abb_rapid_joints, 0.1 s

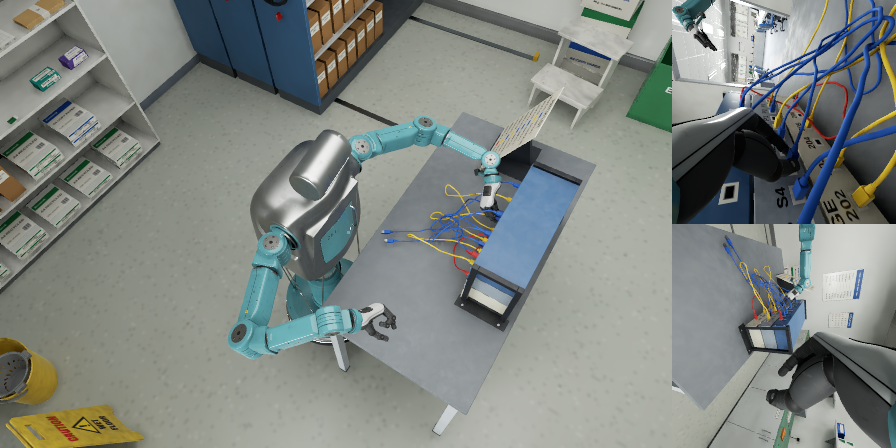R joints 100 70 -63 108 108 -64 -63, 513 -270 1190, 65 0 -76, 1 100 1, 14, tips 15 26 124, 15 68 126, 6 44 74. L joints 62 65 -57 68 128 -57 -120, 580 413 938, 61 -7 -79, 0 100 -9, 2, tips 17 -35 125, 16 -59 127, 7 -46 63. Torso joints 300. Base. Camera 734 -658 2526, -36 39 -85, 82 57 -9
T_ROB_R: MoveAbsJ [99.7,69.9,-63.3,108.2,107.6,-64.2,-62.5], vmax, fine, tool0;
T_ROB_R: g_MoveTo 14.3;
T_ROB_R: Set_thumb [15.3,26.4,124.3];
T_ROB_R: Set_index [15.4,67.6,125.7];
T_ROB_R: Set_middle [6.5,43.7,74.2];
T_ROB_L: MoveAbsJ [62.0,64.8,-57.3,68.3,127.8,-57.4,-119.6], vmax, fine, tool0;
T_ROB_L: g_MoveTo 2.2;
T_ROB_L: Set_thumb [17.2,-35.1,124.6];
T_ROB_L: Set_index [16.1,-59.1,126.8];
T_ROB_L: Set_middle [6.7,-45.6,62.8];
Set_torso [300.0];
Set_base [0.0,0.0,0.0];

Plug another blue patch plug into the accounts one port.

T_ROB_R: MoveAbsJ [99.7,69.8,-63.4,108.0,107.5,-64.2,-62.5], vmax, fine, tool0;
T_ROB_R: Set_thumb [15.6,26.6,124.3];
T_ROB_R: Set_index [15.5,67.4,125.3];
T_ROB_R: Set_middle [6.4,43.8,74.4];
T_ROB_L: MoveAbsJ [61.7,64.9,-57.1,68.5,127.7,-57.0,-119.7], vmax, fine, tool0;
T_ROB_L: g_MoveTo 0.0;
T_ROB_L: Set_thumb [18.2,-60.1,114.6];
T_ROB_L: Set_index [21.1,-31.1,114.8];
T_ROB_L: Set_middle [6.7,-45.6,62.9];
Set_base [0.2,0.0,0.0];
